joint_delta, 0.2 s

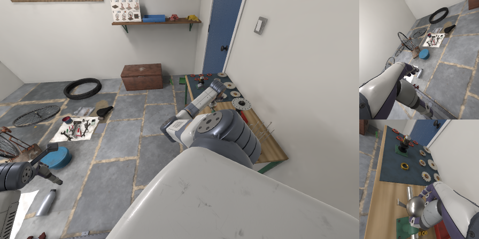R joints 41 18 94 99 -30 -73 -23, 191 -746 100, 0 0 -100, 3 -100 0, 36, tips 16 11 125, 15 82 126, 6 43 67, -10 40 59, -22 40 54. L joints 47 15 -49 91 17 -87 48, 622 50 144, 0 0 -100, -100 0 0, 96, tips 15 12 123, 21 -106 124, 4 -106 125, -13 -107 122, -28 -104 102. Torso joints 773. Base. Head -61 49. Camera 87 -69 662, 32 -58 -75, -88 -48 0

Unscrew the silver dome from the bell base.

R564487491471303570739506t500496500i500504500m500500500r500499500l500500500 L500500500500500500500500 B500500500 E500500
